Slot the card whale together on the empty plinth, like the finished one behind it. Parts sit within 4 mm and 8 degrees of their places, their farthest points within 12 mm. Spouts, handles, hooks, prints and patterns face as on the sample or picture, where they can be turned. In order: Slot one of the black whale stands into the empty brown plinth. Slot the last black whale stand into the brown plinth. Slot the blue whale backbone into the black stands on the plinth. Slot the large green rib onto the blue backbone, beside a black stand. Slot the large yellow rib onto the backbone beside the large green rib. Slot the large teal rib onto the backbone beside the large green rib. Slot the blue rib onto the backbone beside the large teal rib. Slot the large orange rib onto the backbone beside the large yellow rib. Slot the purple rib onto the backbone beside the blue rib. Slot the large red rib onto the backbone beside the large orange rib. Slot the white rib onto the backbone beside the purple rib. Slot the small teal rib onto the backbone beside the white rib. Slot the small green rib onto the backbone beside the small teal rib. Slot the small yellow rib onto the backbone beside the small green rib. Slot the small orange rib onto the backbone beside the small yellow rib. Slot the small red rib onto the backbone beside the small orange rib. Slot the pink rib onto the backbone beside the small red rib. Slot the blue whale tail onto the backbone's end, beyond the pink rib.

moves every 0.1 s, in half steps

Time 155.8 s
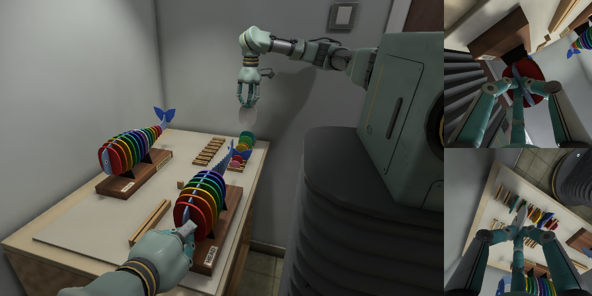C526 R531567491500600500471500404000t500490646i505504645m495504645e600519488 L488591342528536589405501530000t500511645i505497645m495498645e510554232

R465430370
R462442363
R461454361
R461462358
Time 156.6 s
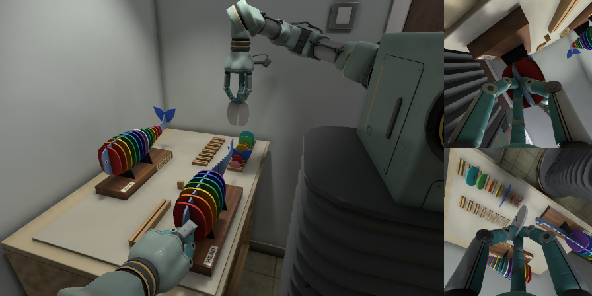C526 R518552448500600501471501404000t500490646i505504645m495504645e574507482 L488591342528536589405501530000t500512645i505497645m495498645e510554232

R461482353
R461484353
R459484354
R459486354
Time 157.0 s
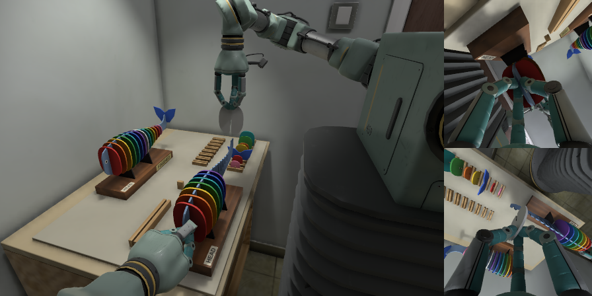C526 R510549421501600501471501404000t500490646i505504645m495504645e556500473 L488591342528536589405501530000t500511645i505497645m495498645e510554232

R460486355
R461490353
R464496360
R466504368e412496402
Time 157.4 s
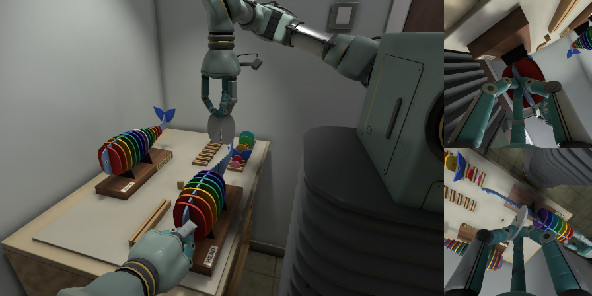C526 R503548398501600501471501404000t500490646i505504645m495504645e539494457 L488591342528536589405501530000t500512645i505497645m495498645e510554232

R472516392
R480528422
R490532454
R496524481
